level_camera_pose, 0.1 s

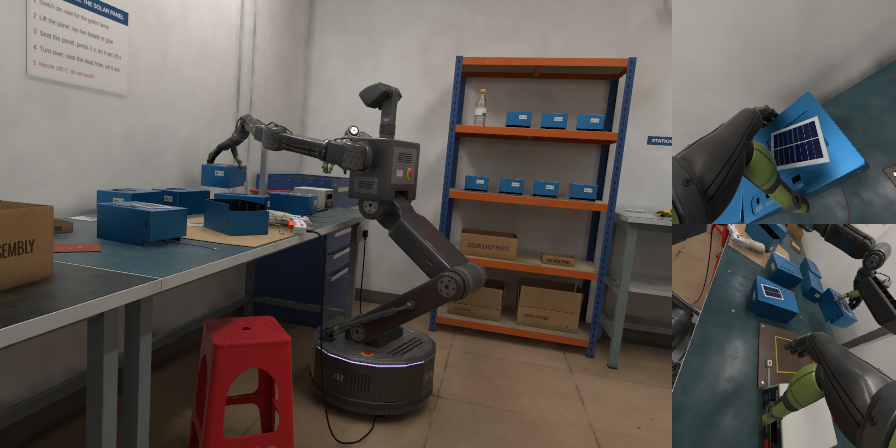R 9 49 2473, 0 100 -1, -70 0 -72, 96, tips 15 -12 123, 21 106 124, 4 106 125, -13 107 122, -28 104 102. L -488 59 2259, -1 100 0, 97 1 -24, 96, tips 15 24 116, 21 -120 115, 4 -119 118, -13 -118 116, -28 -111 98. Base. Camera 965, 1 12 99, 100 -7 0
R502512868500600499430500428096t500500500i500500500m500500500r500500500l500500500 L378515815499600500597501476096t500500500i500500500m500500500r500500500l500500500 B500500500

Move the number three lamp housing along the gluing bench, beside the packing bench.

L386508814499600500598501478096t497495502i500503502m500507502r500508503
